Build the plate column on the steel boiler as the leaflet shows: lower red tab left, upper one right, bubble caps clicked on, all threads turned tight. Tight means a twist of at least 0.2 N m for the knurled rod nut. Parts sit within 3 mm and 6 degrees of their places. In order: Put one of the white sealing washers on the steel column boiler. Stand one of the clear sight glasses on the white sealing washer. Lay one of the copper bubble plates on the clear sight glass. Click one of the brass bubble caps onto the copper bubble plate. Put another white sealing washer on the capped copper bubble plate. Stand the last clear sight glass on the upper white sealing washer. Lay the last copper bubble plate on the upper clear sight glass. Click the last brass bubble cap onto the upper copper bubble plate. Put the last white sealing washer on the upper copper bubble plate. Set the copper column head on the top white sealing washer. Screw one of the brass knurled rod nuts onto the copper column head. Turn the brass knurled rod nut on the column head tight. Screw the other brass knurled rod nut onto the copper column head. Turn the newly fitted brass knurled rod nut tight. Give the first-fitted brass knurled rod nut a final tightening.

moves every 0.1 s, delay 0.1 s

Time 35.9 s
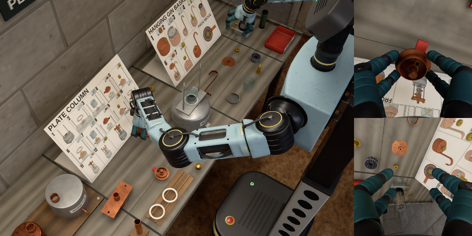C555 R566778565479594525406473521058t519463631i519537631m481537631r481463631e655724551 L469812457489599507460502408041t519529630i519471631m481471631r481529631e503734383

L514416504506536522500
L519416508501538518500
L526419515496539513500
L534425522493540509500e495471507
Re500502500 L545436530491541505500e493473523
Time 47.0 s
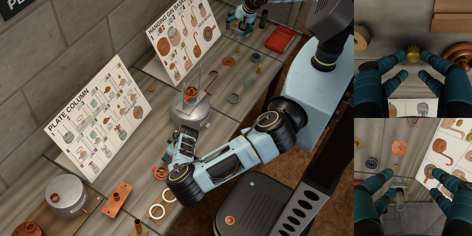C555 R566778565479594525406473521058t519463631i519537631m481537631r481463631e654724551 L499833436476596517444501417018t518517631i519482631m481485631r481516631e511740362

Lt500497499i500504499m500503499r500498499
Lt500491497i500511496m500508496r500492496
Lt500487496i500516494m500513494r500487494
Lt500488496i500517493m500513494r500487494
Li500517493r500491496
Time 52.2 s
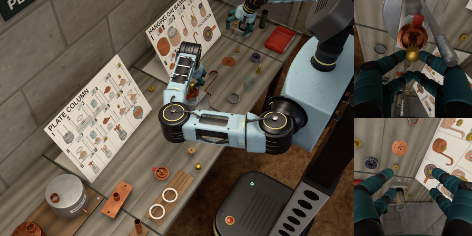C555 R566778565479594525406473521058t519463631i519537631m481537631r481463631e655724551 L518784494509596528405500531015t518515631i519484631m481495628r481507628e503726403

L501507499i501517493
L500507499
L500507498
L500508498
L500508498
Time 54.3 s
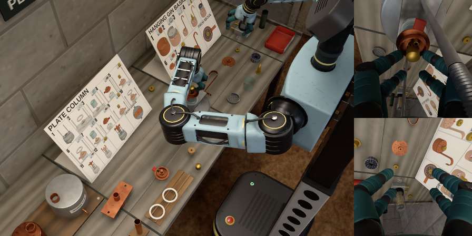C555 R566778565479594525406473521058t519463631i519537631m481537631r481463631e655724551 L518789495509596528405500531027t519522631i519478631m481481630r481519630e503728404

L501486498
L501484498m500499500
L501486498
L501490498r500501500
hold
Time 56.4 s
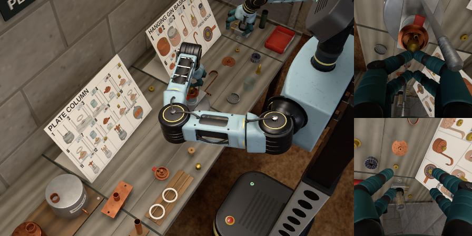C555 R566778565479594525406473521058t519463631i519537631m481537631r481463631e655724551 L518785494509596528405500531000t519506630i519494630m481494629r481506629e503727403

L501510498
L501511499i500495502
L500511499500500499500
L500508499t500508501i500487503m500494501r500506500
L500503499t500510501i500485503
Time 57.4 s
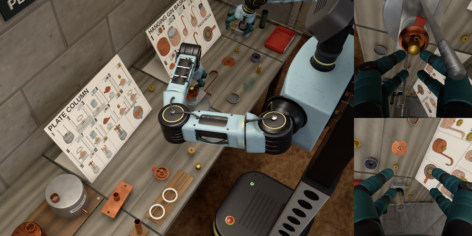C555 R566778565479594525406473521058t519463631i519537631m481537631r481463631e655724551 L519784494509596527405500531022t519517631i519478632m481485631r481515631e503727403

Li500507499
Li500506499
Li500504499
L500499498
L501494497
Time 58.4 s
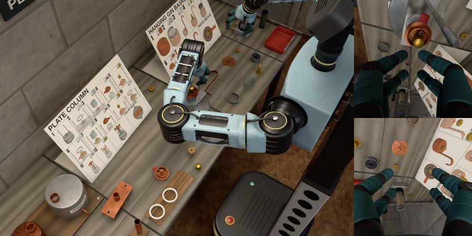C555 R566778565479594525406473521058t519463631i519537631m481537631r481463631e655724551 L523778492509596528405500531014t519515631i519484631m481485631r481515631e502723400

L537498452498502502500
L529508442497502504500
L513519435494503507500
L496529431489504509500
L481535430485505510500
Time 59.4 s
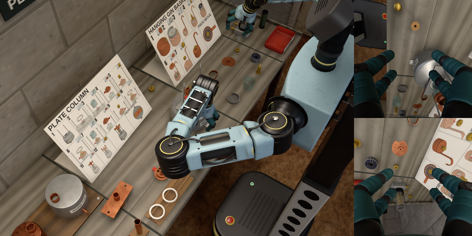C555 R566778565479594525406473521058t519463631i519537631m481537631r481463631e655724551 L522794445498600505409496542056t519536631i519464631m481464631r481536631e504724367

L465541429498507501500
L465541429501507502500
L465540430501507502500
L466539432500506501500
L468537436498505500500
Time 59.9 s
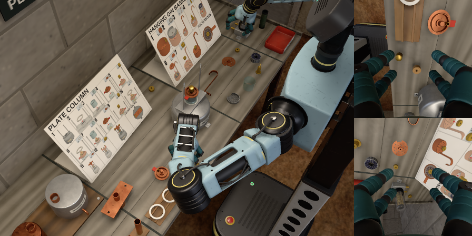C555 R566778565479594525406473521058t519463631i519537631m481537631r481463631e654724551 L508811418498600504414496551056t519536631i519464631m481464631r481536631e516723345

L472532444497504498500
L477526454497503498500
L483519466497502499500
L489512478
L494506488
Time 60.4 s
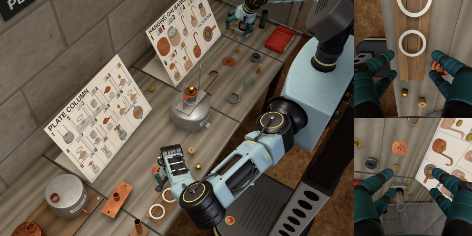C555 R566778565479594525406473521058t519463631i519537631m481537631r481463631e654724551 L498822398501600501416500555056t519536631i519464631m481464631r481536631e520722340

L498502494
hold
hold
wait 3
L501500501
hold
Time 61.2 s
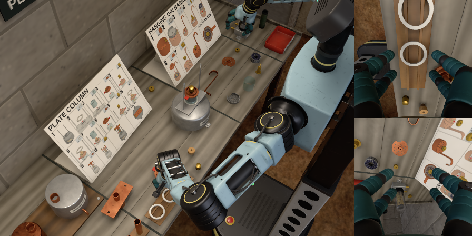C555 R566778565479594525406473521058t519463631i519537631m481537631r481463631e654724551 L497823396500600500417500555056t519536631i519464631m481464631r481536631e520722340

hold
hold
L501506500500501500500
L501514500
L501521500
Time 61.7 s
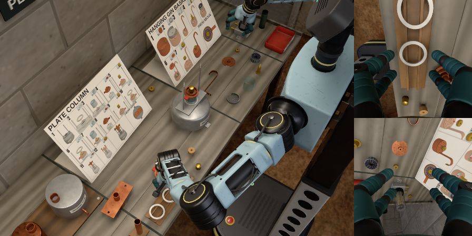C555 R566778565479594525406473521058t519463631i519537631m481537631r481463631e654724551 L497824396500600500417500555056t519536631i519464631m481464631r481536631e520722340

L501525500
L501524499
L501520499
L501512499
L501506499
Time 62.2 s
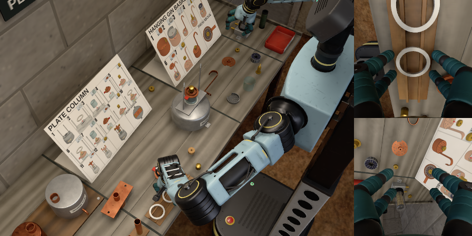C555 R566778565479594525406473521058t519463631i519537631m481537631r481463631e654724551 L497834396500600500417500556056t519536631i519464631m481464631r481536631e517726344

hold
hold
hold
Lt500488500i500512500m500512500r500488500
hold
Lt500489500i500512500m500511500r500489500
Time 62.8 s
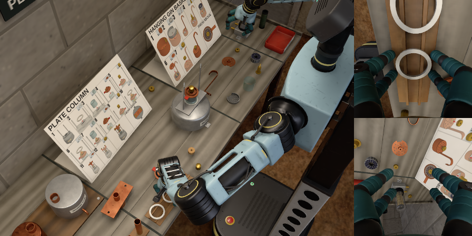C555 R566778565479594525406473521058t519463631i519537631m481537631r481463631e654724551 L497834396500600500417500556042t519529632i519470631m481470631r481530631e517726344

Lt500498499i500504499m500505499r500496499
Lt500495498i500509498m500510498r500491498
Lt500492497i500513496m500514496r500487496
hold
hold
L501490500
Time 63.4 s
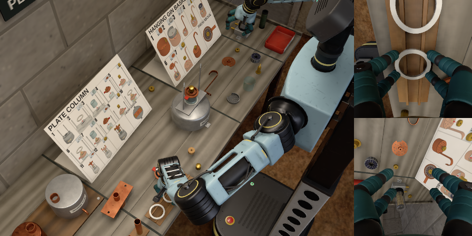C555 R566778565479594525406473521058t519463631i519537631m481537631r481463631e654724551 L497834396500600500417500556040t519528631i519471631m481471631r481528631e517726344

L501479501
L502464506500498501500
L504454513500497502500
L507445527501495504500
L511441540502493505500
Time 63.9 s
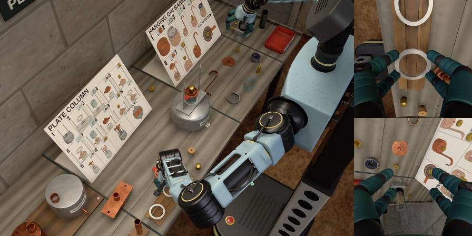C555 R566778565479594525406473521058t519463631i519537631m481537631r481463631e654724551 L498821400498600500416498554040t519528631i519471631m481471631r481528631e520722340

L513439551503491504500e489490510
L514439556503490503500e483494519
L514438557502490501500e477493528
L514438557502489500500
L514438558503489499500
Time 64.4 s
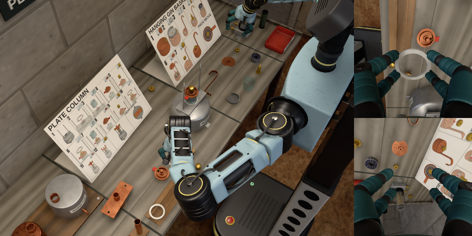C555 R566778565479594525406473521058t519463631i519537631m481537631r481463631e654724551 L502797421493600503409493542040t519528631i519471631m481471631r481528631e514719347

L515439558504489500500
L516440559506488502500
L517442561508488504500
L517446564510488504500e479485552
L518452568511489503500e482484557
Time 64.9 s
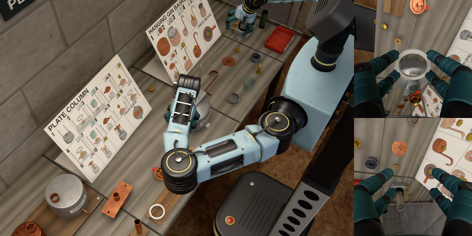C555 R566778565479594525406473521058t519463631i519537631m481537631r481463631e654724551 L507774445489599510404487526040t519528631i519471631m481471631r481528631e504715364

L518459573505489498500e485483573
L518467576498490493500
L518475577492490490500
L518483576490491490500
L518493566491493492500
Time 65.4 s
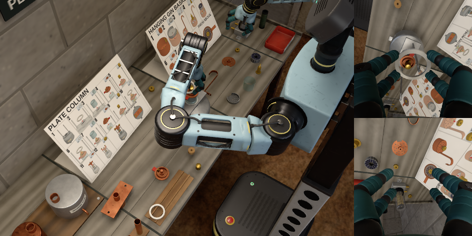C555 R566778565479594525406473521058t519463631i519537631m481537631r481463631e654725551 L513761475495600505401495512040t519528631i519471631m481471631r481528631e501710397

L516503554494495495500
L511519536497496497500
L506534521e508515524
L502548509e504520510
L500556503e502522504
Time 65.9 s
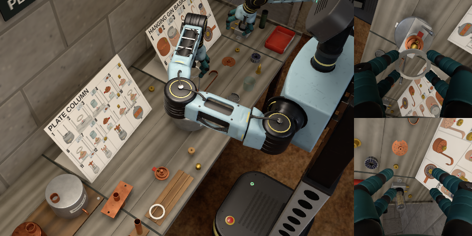C555 R566778565479594525406473521058t519463631i519537631m481537631r481463631e654724551 L518769491501600499400501507040t519528631i519471631m481471631r481528631e506713415

L500559499
L500555498t499494499i501512497m501513497r501488497
L500545498
L501533498
L501520498
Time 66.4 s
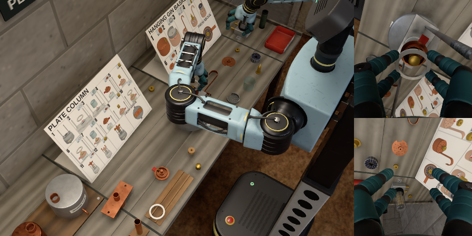C555 R566778565479594525406473521058t519463631i519537631m481537631r481463631e655725551 L518789491501600499400501507040t519528631i519472631m481471631r481529631e506722416

hold
L500504498
hold
hold
hold
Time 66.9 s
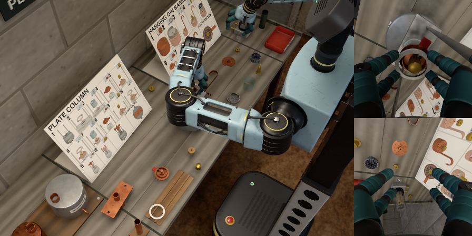C555 R566778565479594525406473521058t519463631i519537631m481537631r481463631e655725551 L518792491500600500400500507040t519528631i519472631m481471631r481529631e507723416

hold
hold
L500499498
L500499497
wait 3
L500500499
L499501499501500501500
L499502499
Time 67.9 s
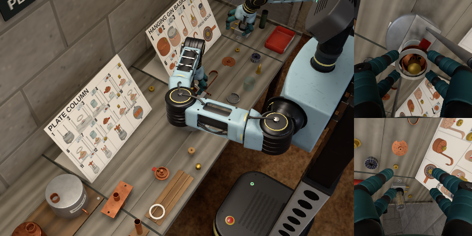C555 R566778565479594525406473521058t519463631i519537631m481537631r481463631e655725551 L517792491500600500400500507040t519528631i519472631m481471631r481529631e506723416

L499504499
L499505498
L500507498
L500507498
L501507499
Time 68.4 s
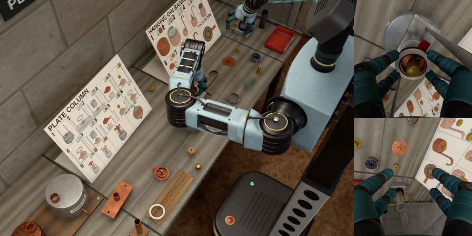C555 R566778565479594525406473521058t519463631i519537631m481537631r481463631e655725551 L517794491499600500400499507040t519528631i519472631m481471631r481529631e507724416

L501506499
hold
L500502499
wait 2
Lt500495499i501508498m501510498r501491498
Lt500498500i500503500m500503500r500497500
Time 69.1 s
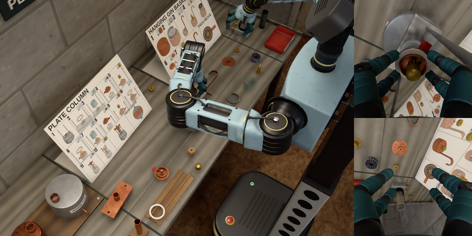C555 R566778565479594525406473521058t519463631i519537631m481537631r481463631e655725551 L517796491499600500400499507041t519529631i519471631m481471631r481529631e507725416

Lt500501500i500499500m500499500r500501500
Lt500503500i500497500m500497500r500503500
Lt500505500i500495500m500495500r500505500
Lt500506500i500495500m500495500r500505500
Li500496500
Lt500502500m500498500
Lr500501500
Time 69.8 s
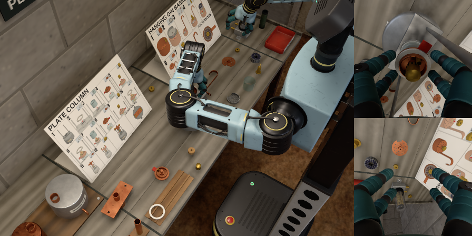C555 R566778565479594525406473521058t519463631i519537631m481537631r481463631e655725551 L517796491499600500400499507054t519535631i519465631m481465631r481535631e507725416

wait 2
R504506493500502501500 L500489498
R508514486499504501500 L501478498
R513527476497508502500 L501462498
R518537468495512502500 L501450498e497477498
R523548459493517503500 L500442498e497471498
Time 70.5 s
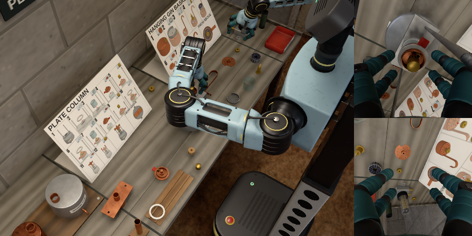C555 R569785560479595524408472528058t519463631i519537631m481537631r481463631e657725550 L517786491499600501400499507054t519535631i519465631m481465631r481535631e506721415

R526554453491521503500 L500438498t500501500i500499500m500499500r500501500
R528559449490523503500 L499440496
R529559449491523503500 L498445493500500500500
R526554453493520504500 L493458482501500502500
R523546459495516505500 L486472470504500504500
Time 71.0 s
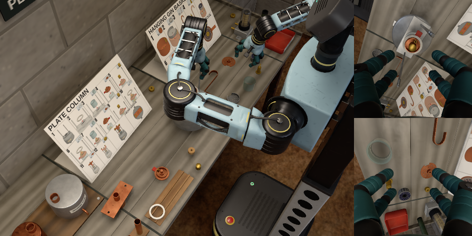C555 R580808542481596520422473557058t519463631i519537631m481537631r481463631e660729548 L516764489499600501400499507055t519536631i519464631m481465631r481536631e504711412

R518535468497512504500 L478487455509500508500
R513525475498508503500 L472499442513500511500e486498424
R508514484 L468510432515500514500
L466519426515500515500
L467527425510500512500
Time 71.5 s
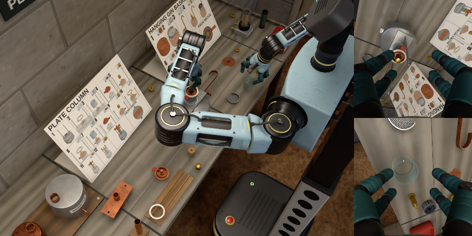C555 R585818533479596519430472566058t519463631i519537631m481537631r481463631e660732547 L505763468483597518402482505055t519536631i519464631m481464631r481536631e500711382

L467535427503499509500
L468543432498499506500
L469550436495499504500
L471555439492499503500
L471558440491499502500
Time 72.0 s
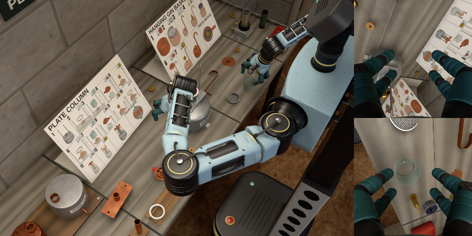C555 R585818532480596519430472566058t519463631i519537631m481537631r481463631e660732547 L492780441475595518404473504055t519536631i519464631m481464631r481536631e508717355

L472559442491498502500e516509474
L473558444492498502500e514507479
L476553449495499503500e513505482
L480545456497499503500
L484534466499500503500
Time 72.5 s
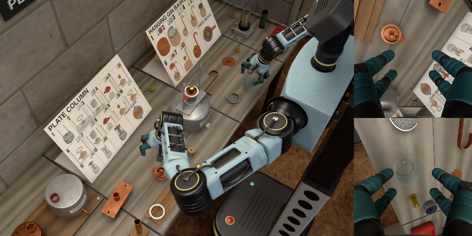C555 R585818532480596519430472566058t519463631i519537631m481537631r481463631e660732547 L481803420472596509404472505055t519536631i519464631m481464631r481536631e514720346

L489524475
L494515485500500502500
hold
hold
hold
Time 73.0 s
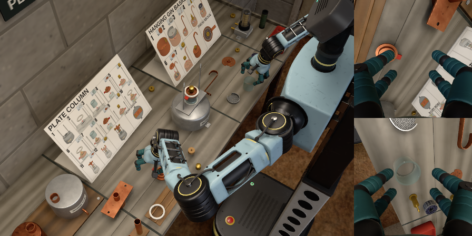C555 R585818532480596519430472566058t519463631i519537631m481537631r481463631e660732547 L478809413470595509405469505055t519536631i519464631m481464631r481536631e516721344

hold
hold
hold
L501499500
L501499501
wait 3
R500508499
R500517499
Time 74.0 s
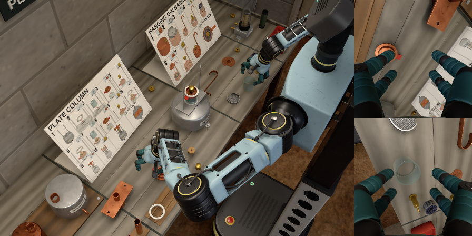C555 R585818532480596519430472566058t519463631i519537631m481537631r481463631e660733547 L478809414470595509405469505055t519536631i519464631m481464631r481536631e516721345

R500526499
R501529499
R501528499
R501523499
R501515500500500500500
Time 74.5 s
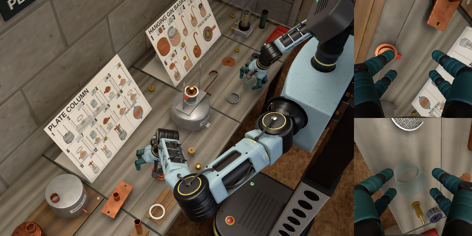C555 R585828532480596519430472566058t519463631i519537631m481537631r481463631e658739546 L478809414470595509405469505055t519536631i519464631m481464631r481536631e516721345

R501508499
hold
Rt500506500i500494500m500494500r500506500
Rt500512500i500488500m500488500r500512500
Rt500512500i500488500m500488500r500512500
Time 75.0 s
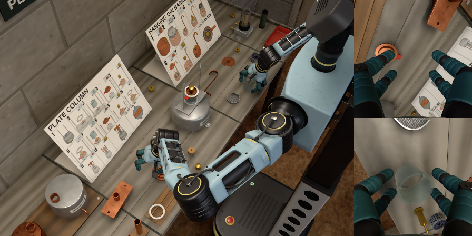C555 R585831532480596519430472566053t519465631i519535631m481535631r481465631e658740545 L478809414470595509405469505055t519536631i519464631m481464631r481536631e516721345

Rt500502500i500497500m500497500r500503500
Rt500503500i500493499m500494499r500506499
Rt500506498i500488497m500488497r500511497
Rt500508498i500487497m500487497r500513497
hold
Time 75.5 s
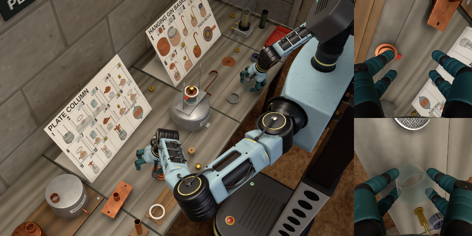C555 R585831532480596519430472566039t519472631i519527631m481528631r481472631e658740545 L478809414470595509405469505055t519536631i519464631m481464631r481536631e516721345

hold
R501490499
R500479499
R496464497500499499500
R490452494499496499500
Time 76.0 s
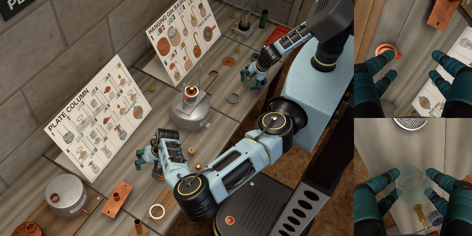C555 R584826532480596519430473566038t519473631i519527631m481527631r481472631e659737546 L478809414470595509405469505055t519536631i519464631m481464631r481536631e516721345

R481442489497494496500
R471435483494491493500
R464432479491489488500
R460430476489488486500
R458428475490486487500e440514508
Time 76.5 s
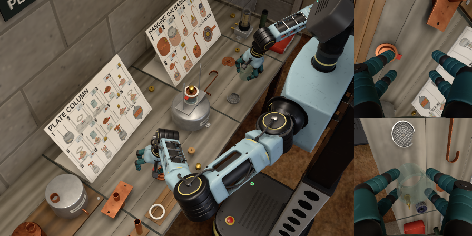C555 R574802526488599509421485560038t519473631i519527631m481527631r481472631e650737549 L478809414470595509405469505055t519536631i519464631m481464631r481536631e516721345

R458428474493485492500
R458428473498484498500
R458430472501484504500
R455434470504485511500e441489500
R451439468506485515500e443483499
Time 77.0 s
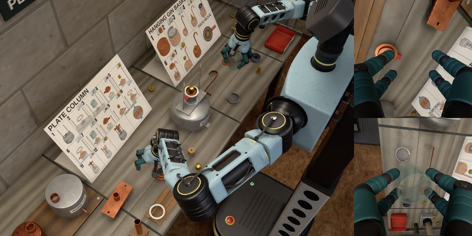C555 R557774515489599504410489543038t519473631i519527631m481527631r481472631e627739550 L478809414470595509405469505055t519536631i519464631m481464631r481536631e516721345

R445448464506486516500e440483494
R440456462505486514500e436478488
R437467460503487509500e434477481
R436476459502488504500e434478474
R440487462501490501500
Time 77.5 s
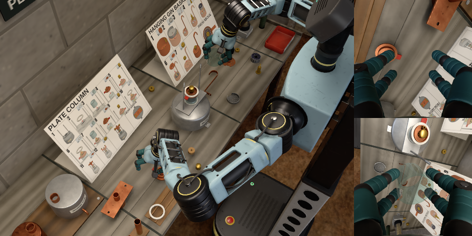C555 R533758501474596506407473525038t519473631i519527631m481527631r481472631e601731545 L478809414470595509405469505055t519536631i519464631m481464631r481536631e516721344

R449497467501492500500
R463512476501494501500
R476526484500496501500
R488541492
R495552497
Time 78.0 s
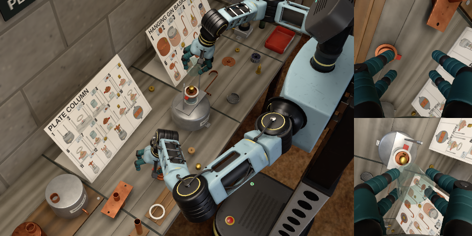C555 R517763491474596505405474517038t519473631i519527631m481527631r481472631e588731536 L478809414470595509405469505055t519536631i519464631m481464631r481536631e516721344

R500556499500499501500
R501555500
R502545500
R502534500
R503520500
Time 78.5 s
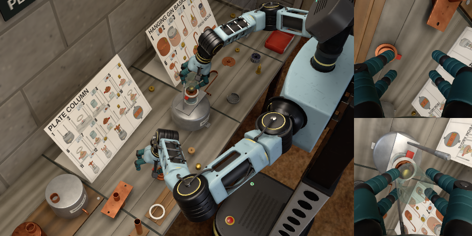C555 R517783491474596505405473516038t519473631i519527631m481527631r481472631e591739534 L478809414470595509405469505055t519536631i519464631m481464631r481536631e516721344

hold
R502504501
hold
hold
hold
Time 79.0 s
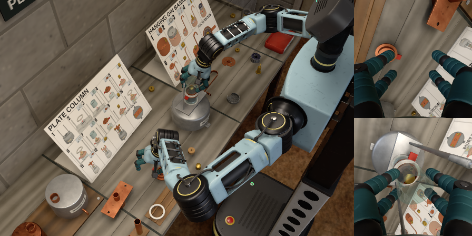C555 R517785491473596505405473516038t519473631i519527631m481527631r481472631e592740534 L478809414470595509405469505055t519536631i519464631m481464631r481536631e516721344

hold
R502499500
hold
R504500500499500501500
R504502500
R504504501
R503506501
R502508500
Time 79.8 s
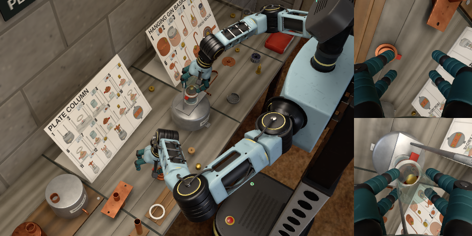C555 R518787491473596504405472516038t519473631i519527631m481527631r481472631e593741535 L478809414470595509405469505055t519536631i519464631m481464631r481536631e516721344

R501508500
R501506500
hold
R502501500
hold
hold
